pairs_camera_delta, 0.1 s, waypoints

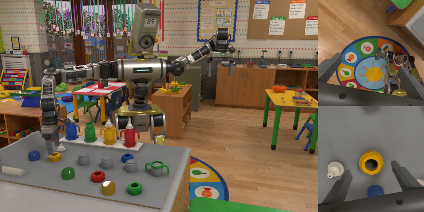R -490 194 1170, 0 96 28, 6 28 -96, 78. L 329 -172 1360, 0 96 27, -98 6 -20, 110. Base. Camera 571, 0 -96 -27

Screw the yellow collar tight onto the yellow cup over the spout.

R: position x=+0 y=+2 z=+1 rotation rx=-0.4 ry=+0.2 rz=+0.1 | L: position x=+0 y=+0 z=+0 | base forward=+0 left=+0 turn_left=+0.0
